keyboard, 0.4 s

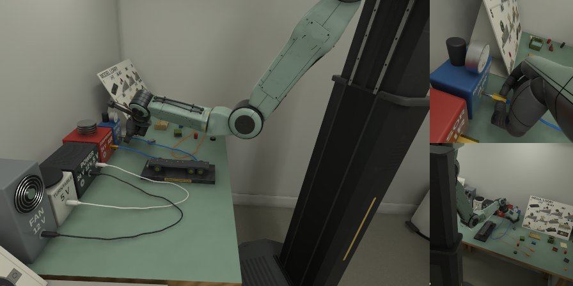R -310 473 887, -37 93 1, 4 0 100, 3, tips 23 39 128, 25 69 131, 8 54 77, -13 51 68. Base. Camera 1263, 4 46 89, 100 -9 0

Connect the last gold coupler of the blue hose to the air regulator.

> a2 x3
